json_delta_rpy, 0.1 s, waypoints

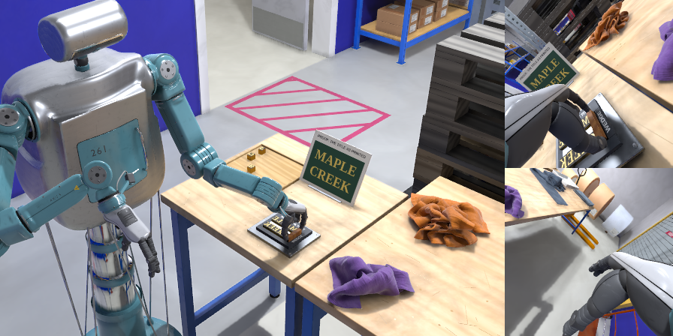R 449 -165 279, 0 0 -100, 100 0 0, 96, tips 15 -12 123, 21 106 124, 4 106 125. L 453 388 43, 0 0 -100, 0 -100 0, 37, tips 15 -11 124, 15 -81 125, 6 -45 63. Base. Camera 1453 -781 1274, -60 59 -54, 71 71 -1

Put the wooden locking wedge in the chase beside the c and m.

{"right": {"position": {"x": -0.1, "y": 0.1, "z": 0.1}}, "left": {"position": {"x": 0.0, "y": 0.3, "z": -4.3}, "rotation": {"roll": 0.2, "pitch": 0.2, "yaw": 0.3}, "grip": 0.23, "thumb": {"thumb_x": 0.6, "thumb_y": -12.7, "thumb_z": -1.0}, "index": {"index_x": 0.9, "index_y": 12.5, "index_z": -1.0}, "middle": {"middle_x": 0.0, "middle_y": -0.1, "middle_z": 0.0}}, "base": {"forward": -0.3, "left": 0.0, "turn_left": 0.0}}
